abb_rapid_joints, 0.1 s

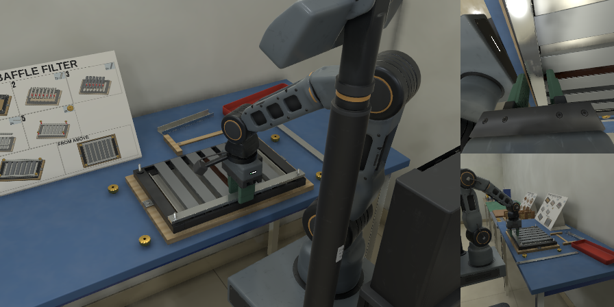R joints -17 -14 142 0 52 -68, 295 73 38, 0 0 -100, 100 -9 0, 33. Torso joints 394. Base. Camera -434 637 766, 67 -49 -56, -58 -81 1
MoveAbsJ [-17.3,-14.1,142.0,-0.2,52.3,-67.5], vmax, fine, tool0;
g_MoveTo 33.4;
Set_torso [394.1];
Set_base [0.0,0.0,0.0];

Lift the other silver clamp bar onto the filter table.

MoveAbsJ [-17.3,-14.0,142.0,-0.1,52.4,-67.6], vmax, fine, tool0;
g_MoveTo 0.4;
